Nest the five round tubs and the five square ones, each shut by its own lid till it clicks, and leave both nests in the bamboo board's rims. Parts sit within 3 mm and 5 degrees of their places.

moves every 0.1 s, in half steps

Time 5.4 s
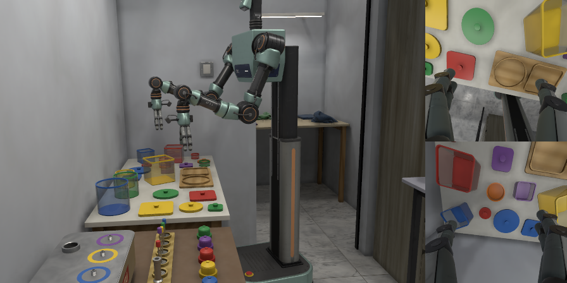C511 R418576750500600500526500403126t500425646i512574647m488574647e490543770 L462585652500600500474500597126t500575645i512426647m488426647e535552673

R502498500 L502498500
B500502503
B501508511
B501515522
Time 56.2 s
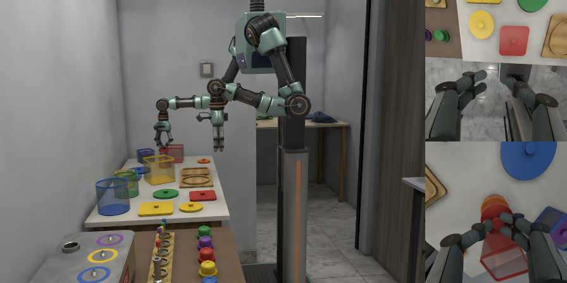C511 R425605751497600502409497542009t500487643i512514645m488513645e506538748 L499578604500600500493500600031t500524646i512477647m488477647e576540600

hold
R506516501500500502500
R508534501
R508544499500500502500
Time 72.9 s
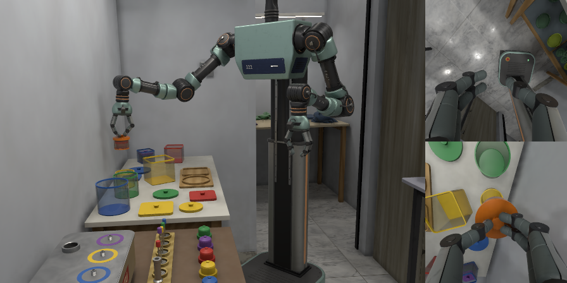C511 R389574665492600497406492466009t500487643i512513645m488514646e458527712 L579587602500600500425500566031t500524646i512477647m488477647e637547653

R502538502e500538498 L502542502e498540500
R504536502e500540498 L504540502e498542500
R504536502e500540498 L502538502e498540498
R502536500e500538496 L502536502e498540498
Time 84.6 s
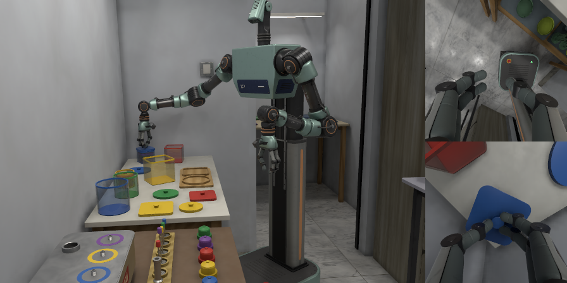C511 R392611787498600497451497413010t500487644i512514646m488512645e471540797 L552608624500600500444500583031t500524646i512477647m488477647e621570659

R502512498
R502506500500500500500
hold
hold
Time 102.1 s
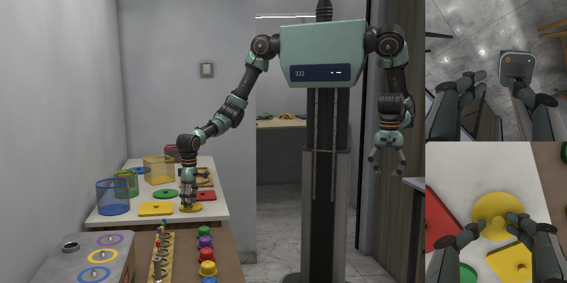C511 R471629588500600500467500406031t500475645i512523646m488524646e515552651 L642593549500600500410500544031t500524646i512477647m488477647e684555613

Rt500504500i500497500m500496500
R502504504t500511500i500489500m500489500
Rt500511500m500488500
R502506502t500505498i500498499m500497499
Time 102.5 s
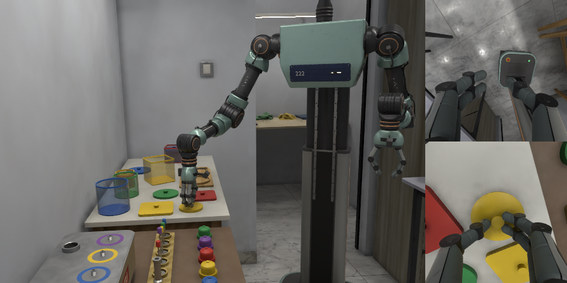C511 R471629588499600500467500406015t500483645i512517647m488515647e515552652 L642593549500600500410500544031t500524646i512477647m488477647e684555613

Rt500512494i500491496m500493496
R502508504t500522488i500482492m500485492
Rt500524486i500479491m500483491
Rt500525487i500477491m500483493
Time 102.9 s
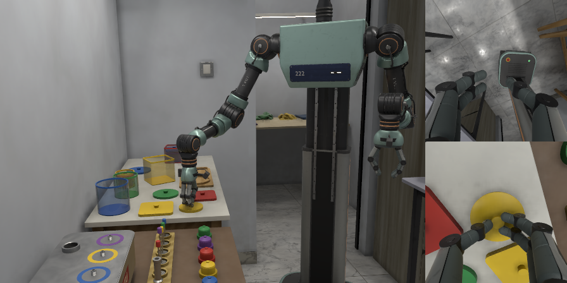C511 R471630588500600499466499406010t500487643i512516645m488511643e515552651 L642593549500600500410500544031t500524646i512477647m488477647e684555613

hold
hold
Ri500477490
R500502504
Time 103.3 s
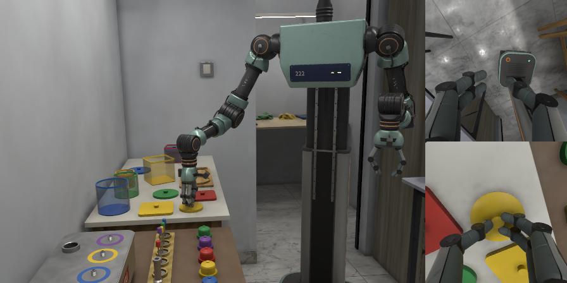C511 R471630588500600499467499406009t500487643i512516645m488510644e515552652 L642593549500600500410500544031t500524646i512477647m488477647e684555613

R500488504
R498468504
R487448510
R474438517t500521489i500478491m500486494
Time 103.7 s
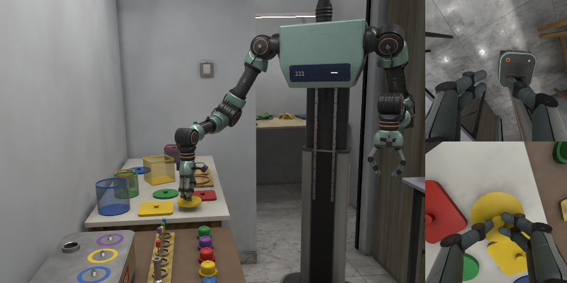C511 R470623589500600500466500406009t500487643i512516645m488511644e513551654 L642593549500600500410500544031t500524646i512477647m488477647e684555613

R451440532498500500500t500515493i500482493m500491496
R430446542
R417448550498500500500
R417450548t500515493i500483493
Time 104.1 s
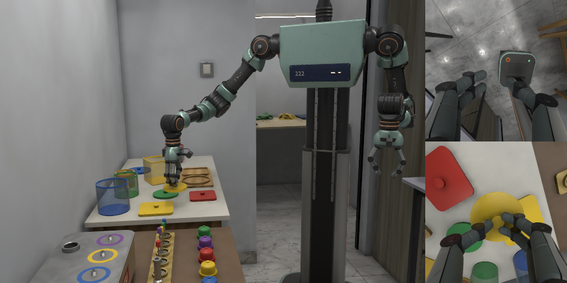C511 R455611597499600499467499406010t500487643i512516646m488511644e500541662 L642593549500600500410500544031t500524646i512477647m488477647e684555613

R421452547498500500500
R423452545
R442464535498500502500
R461474525
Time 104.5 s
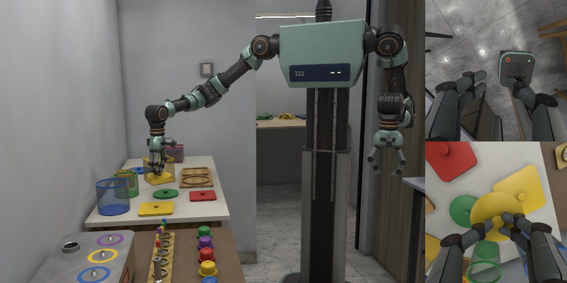C511 R438602607499600497467497406010t500487643i512516646m488511644e491530667 L642593549500600500410500544031t500524646i512477647m488477647e684555613

R483486514
hold
hold
hold
hold
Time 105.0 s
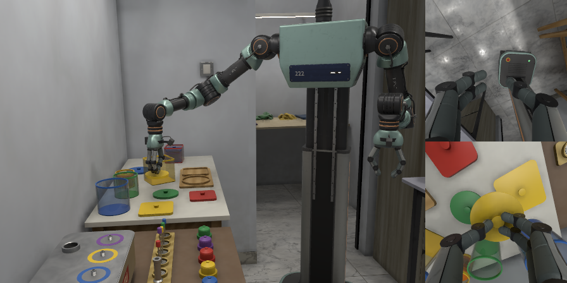C511 R436601608499600497467497406010t500487643i512516646m488511644e490528667 L642593549500600500410500544031t500524646i512477647m488477647e684555613

B500499499
B503492491
B508479477
B512465463
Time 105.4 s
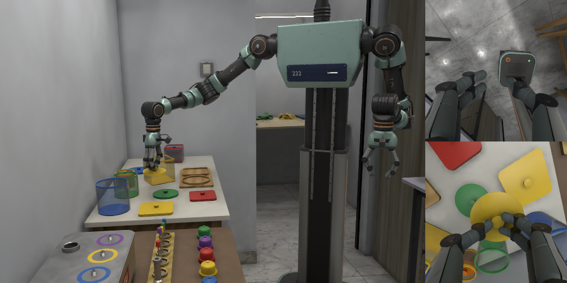C511 R431599616498600498462497407010t500487643i512516646m488511644e487528672 L634593548499600500412499548031t500524646i512477647m488477647e679555611

R488508503498500498500 B515454452
B517447446
B516449448
B514455452
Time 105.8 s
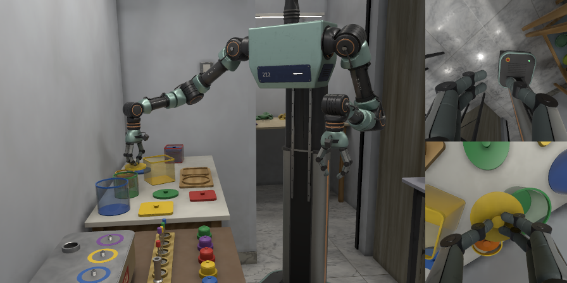C511 R404602650499600497448497415010t500487643i512516646m488511644e471528695 L593593551501600500421501561031t500524646i512477647m488477647e652555606

B511467463
B506481478
hold
hold
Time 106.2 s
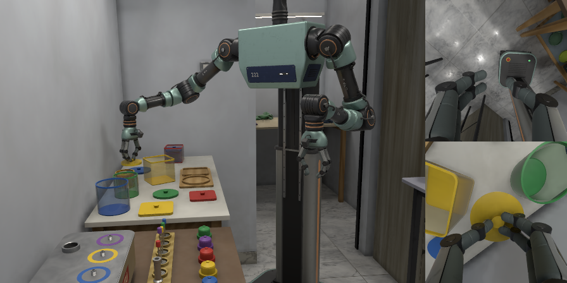C511 R399601663498600497443496418010t500487643i512516646m488511644e466527708 L582593554501600500425501566031t500524646i512477647m488477647e641554604

hold
hold
hold
Rt500514494i500482493
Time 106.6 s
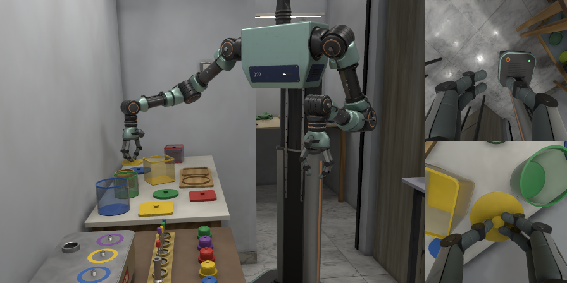C511 R399601663498600497443496418010t500487643i512516646m488511644e467528707 L583593553500600500425500566031t500524646i512477647m488477647e640555604

hold
hold
Rt500517493i500481492m500489495
hold
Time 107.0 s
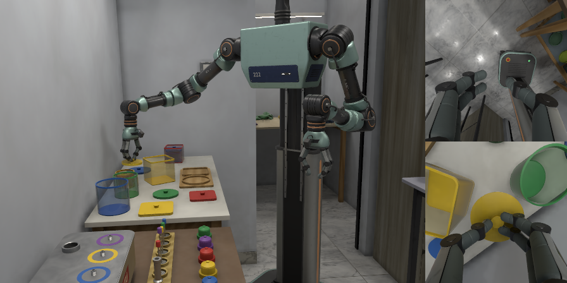C511 R399601663498600497443496418010t500486644i512515646m488510644e466528707 L583593553500600500425500566031t500524646i512477647m488477647e640555604

R498500504t500519492i500481492m500488495
R485504514t500520491i500480492m500488495
R474506523i500479491
R467508532m500488495
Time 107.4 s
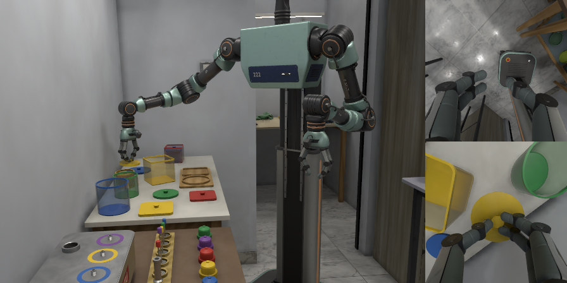C511 R395602666498600497443496418009t500486644i512515646m488510644e465528705 L582593553500600500425500566031t500524646i512477647m488477647e640555604

R467508532
R473506525t500519491
R482504518
hold
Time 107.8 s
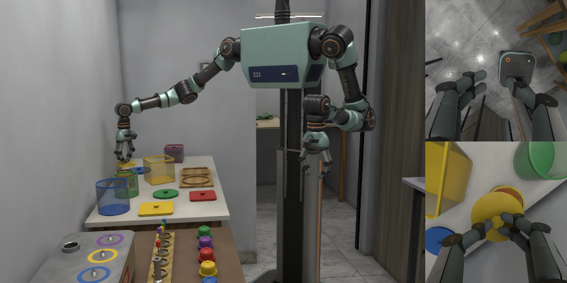C511 R389604671498600497443496418009t500486644i512515646m488510644e463528701 L582593553500600500425500566031t500524646i512477647m488477647e640555604

hold
hold
hold
R501506488502500496500
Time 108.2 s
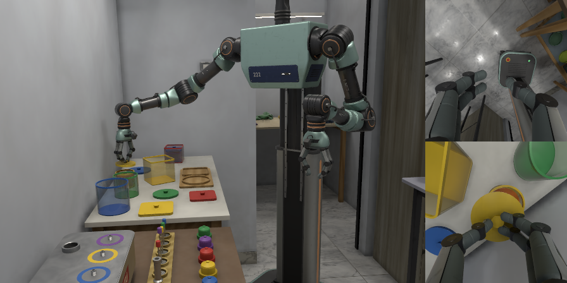C511 R389604671498600497443497418009t500486644i512515646m488510644e463528701 L582593553500600500425500566031t500524646i512477647m488477647e640555604

R499516474501500492500
R499522472501500492500
R500522482501500492500
R503518490
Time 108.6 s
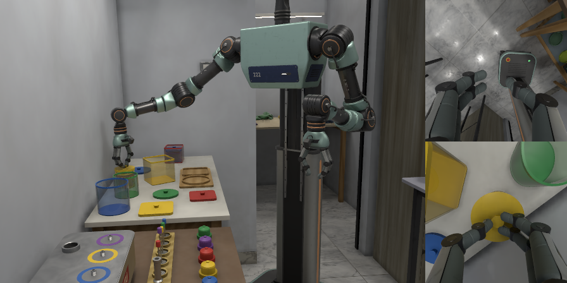C511 R389609666505600498443501418009t500486644i512515646m488510644e460531689 L582593553500600500425500566031t500524646i512477647m488477647e640555604

R504514496
R504512502
R504510500
hold
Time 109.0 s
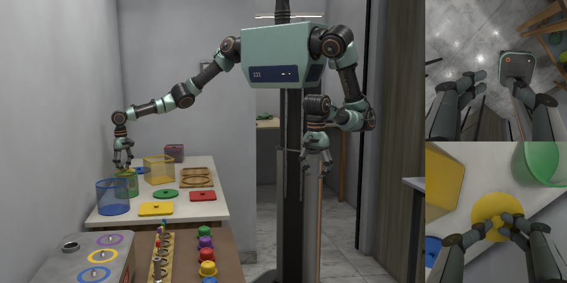C511 R389613666505600498443501418009t500486644i512515646m488510644e460531687 L583593553500600500425500566031t500524646i512477647m488477647e640555604

R502500500
hold
Rt500521489i500478490m500487494
Rt500524487i500475488m500484493
R502504500
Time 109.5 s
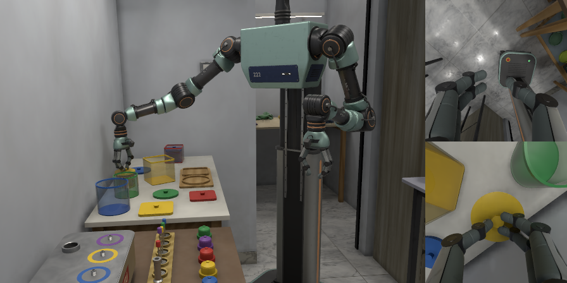C511 R389613666505600498443501418009t500487644i512515646m488509644e460531686 L583593553500600500425500566031t500524646i512477647m488477647e640555604

R502510500
R502514500m500485493
R502518500
R502524500
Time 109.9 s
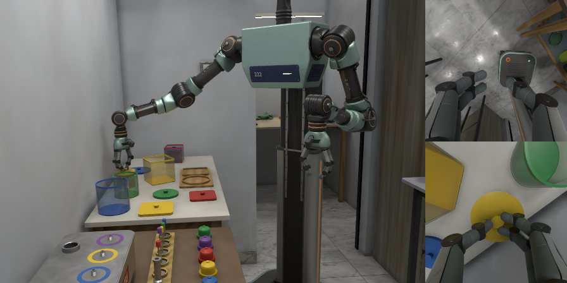C511 R389613666504600498443500418009t500486644i512515646m488509644e460531685 L583593553500600500425500566031t500524646i512477647m488477647e640555604

R504528502t500526485i500477490m500484492
R504528502t500527485
Rt500527485i500476490m500483492
hold
hold
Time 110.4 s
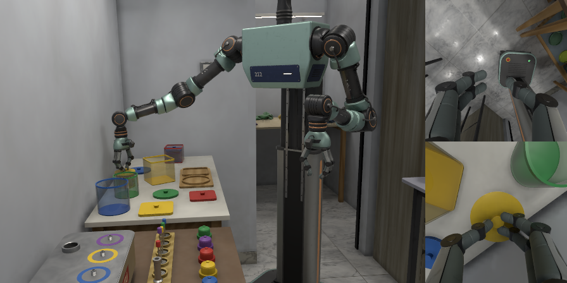C511 R389613666504600498443500418009t500487644i512515646m488509644e459531684 L583593553500600500425500566031t500524646i512477647m488477647e640555604

R504514500
R504500500
R502488500
R502476500
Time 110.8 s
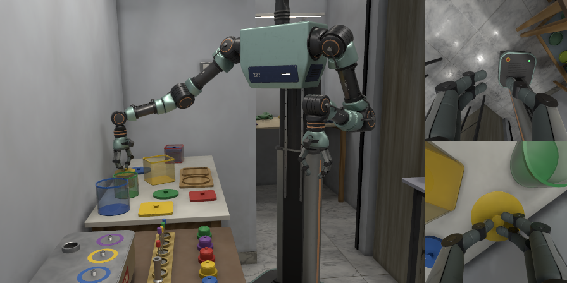C511 R389612666505600498443501418007t500488643i512516647m488507643e460532687 L582593553500600500425500566031t500524646i512477647m488477647e640555604

R506456497t500524487m500488494
R508440495t500517491i500477489m500496498
R507430493498500502500t500511495i500481492m500496498
R507428487t500510496i500483494m500497499
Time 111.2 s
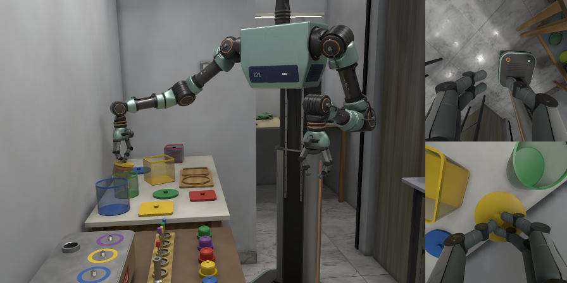C511 R389601665504600497443500418000t500493642i512516647m488503642e461529694 L583593553500600500425500566031t500524646i512477647m488477647e640555604

R506428481
R507436475498500500500t500513494i500482494m500497499
R508446465i500481493m500496498
R513460454498500500500t500511495i500482494m500497499
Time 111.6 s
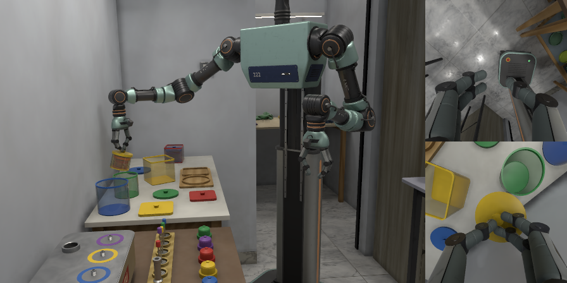C511 R391587658503600496443499418000t500493643i512515647m488503643e459526697 L582593553500600500425500566031t500524646i512477647m488477647e640555604

R518472444498500502500t500509496i500485495m500499500
R519484435t500507497i500487495m500501500
R517492436t500505498i500488496m500503501
R516496442498500500500t500503499i500490497m500504502
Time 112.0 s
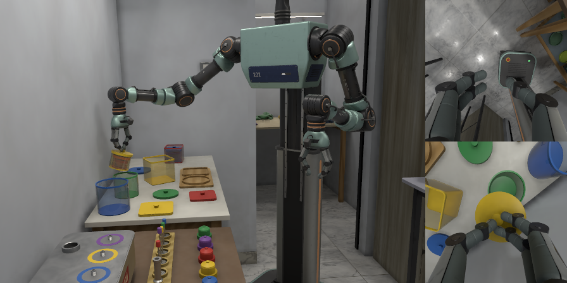C511 R394584644503600496443498418000t500492643i512515648m488503643e460530690 L582593553500600500425500566031t500524646i512477647m488477647e640555604

R513496454t500501499i500492497m500505502
R509496469498500502500i500493498
R507496487t500499500i500495498m500505501
R506496497i500496499m500503501
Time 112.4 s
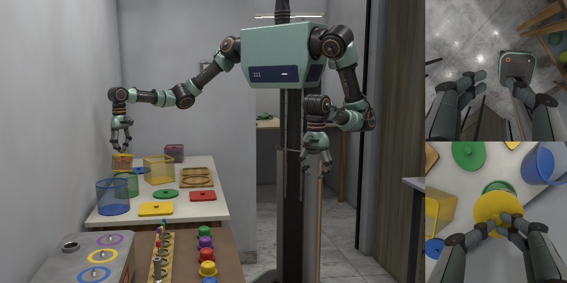C511 R395584638502600495443497418003t500491644i512513647m488508645e460532685 L582593553500600500425500566031t500524646i512477647m488477647e640555604

Rt500502499i500497499m500500499
Rt500503499i500495498m500499500
R502500500t500497502i500499500m500503502
Ri500501500
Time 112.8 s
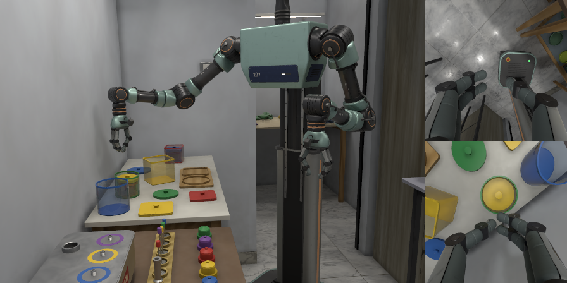C511 R395584638502600495443497418002t500491644i512509646m488509646e460532685 L582593553500600500425500566031t500524646i512477647m488477647e640555604

Ri500502501
hold
hold
R524500501t500491500i500508500m500509500
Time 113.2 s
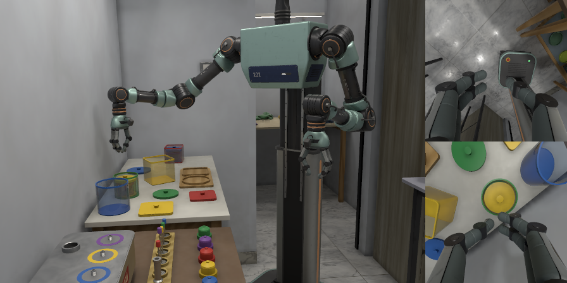C511 R395584638502600495443497418006t500488645i512511647m488511647e460532685 L582593553500600500425500566031t500524646i512477647m488477647e640555604

R550502500t500487500i500513500m500513500
R577504501502500502500i500511500
R595504503
R607506502
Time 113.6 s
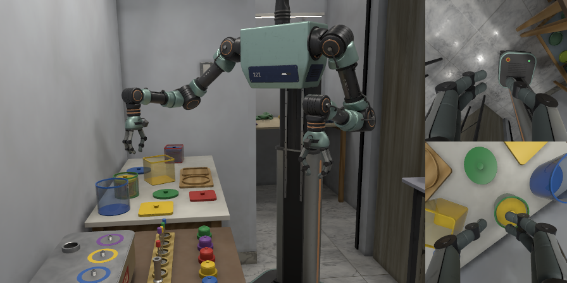C511 R410586638501600496443497418030t500476645i512523647m488523647e466534696 L582593553500600500425500566031t500524646i512477647m488477647e640555604

R607508502502500500500
R605508500
R605508500
R607508500502500498500
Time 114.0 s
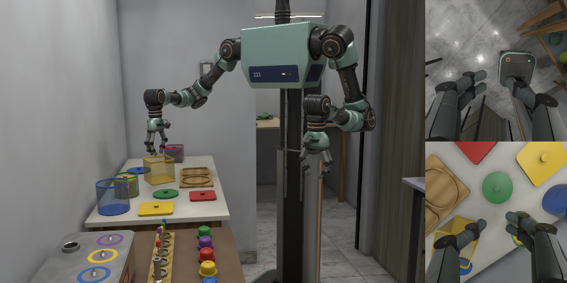C511 R433588638500600497443498418031t500475645i512523647m488523647e474535708 L582593553500600500425500566031t500524646i512477647m488477647e640555604

R605508502
R605508502502500500500
R605508502
R605508500502500500500
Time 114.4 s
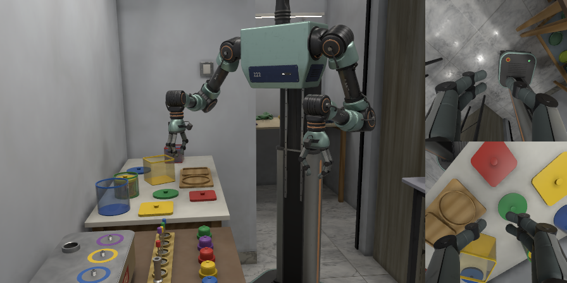C511 R456590638500600498443499418031t500475645i512523647m488523647e486540712 L583593553500600500425500566031t500524646i512477647m488477647e640555604

R605508500
R603508501502500500500
R599508501
R576506499502500500500
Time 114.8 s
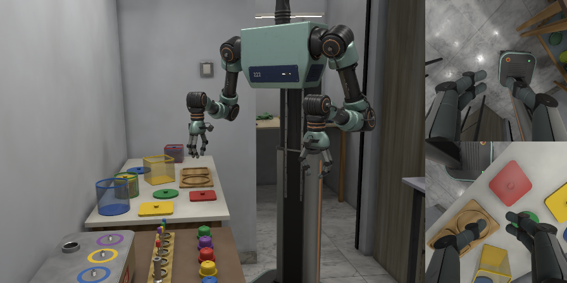C511 R480592638500600499443499418031t500475645i512523647m488523647e513552708 L583593553500600500425500566031t500524646i512477647m488477647e640555604

R550502500
R524502501502500500500
hold
hold
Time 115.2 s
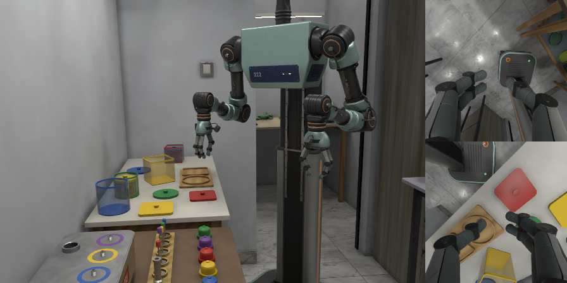C511 R485593638500600500443500418031t500475645i512523647m488523647e527555703 L583593553500600500425500566031t500524646i512477647m488477647e640555604

hold
hold
hold
R502500500
